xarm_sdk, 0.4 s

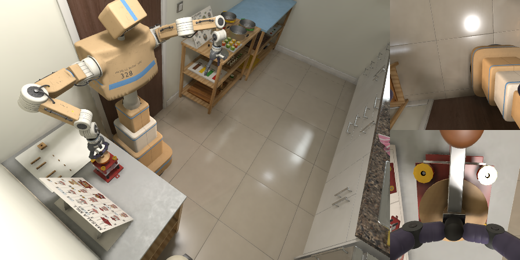R 273 -433 195, 2 2 -100, -8 100 2, 12, tips 0 -16 130, 0 13 130. L 385 413 403, 0 0 -100, 0 -100 0, 126, tips 0 75 146, 0 -74 147. Base. Camera 994 -655 1305, -32 52 -79, 77 63 10
right.set_servo_cartesian([273.4, -433.3, 194.9, 178.9, 1.4, -175.3])
right.set_gripper_position(83)
right.move_thumb(0.0, -15.7, 129.6)
right.move_index(0.0, 13.1, 129.8)
left.set_servo_cartesian([384.7, 413.1, 403.5, -179.9, 0.1, 0.0])
left.set_gripper_position(850)
left.move_thumb(0.0, 74.5, 146.0)
left.move_index(0.0, -74.1, 146.5)
base.move(0.0, 0.0, 0.0)

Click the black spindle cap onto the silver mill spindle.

right.set_servo_cartesian([273.0, -432.9, 195.2, 179.0, 1.4, -175.3])
right.set_gripper_position(62)
right.move_thumb(0.0, -16.3, 129.8)
right.move_index(0.0, 12.9, 130.1)
left.set_servo_cartesian([384.9, 413.1, 403.4, -180.0, 0.2, 0.0])
